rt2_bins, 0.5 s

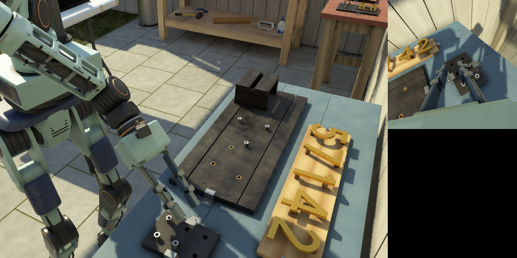R 614 -53 71, 78 -6 -62, -8 -100 0, 32. Base. Camera 940 -419 633, -51 62 -60, 78 63 0

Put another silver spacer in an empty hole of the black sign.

0 139 89 115 127 127 110 196 128 128 128
